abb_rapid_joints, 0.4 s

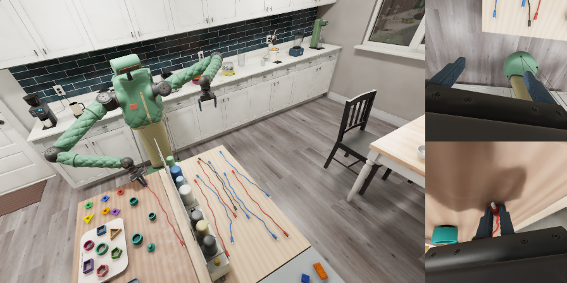R joints 67 49 -96 119 -143 52 51, 689 -99 16, 47 33 -82, -58 82 0, 13. L joints 25 107 -16 130 108 -88 33, 482 519 399, 0 0 -100, 0 -100 0, 110. Torso joints 697. Base. Camera 1772 196 1120, -76 19 -62, 32 94 -10
T_ROB_R: MoveAbsJ [67.0,49.0,-96.4,119.3,-143.0,51.6,51.0], vmax, fine, tool0;
T_ROB_R: g_MoveTo 13.3;
T_ROB_L: MoveAbsJ [25.1,107.1,-15.7,129.7,108.4,-87.8,33.4], vmax, fine, tool0;
T_ROB_L: g_MoveTo 110.0;
Set_torso [697.1];
Set_base [0.0,0.0,0.0];

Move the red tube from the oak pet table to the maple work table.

T_ROB_R: MoveAbsJ [71.2,50.0,-97.2,121.9,-136.6,53.0,46.5], vmax, fine, tool0;
T_ROB_R: g_MoveTo 0.0;
T_ROB_L: MoveAbsJ [25.4,107.3,-15.8,129.7,108.7,-87.8,33.4], vmax, fine, tool0;
Set_torso [695.5];
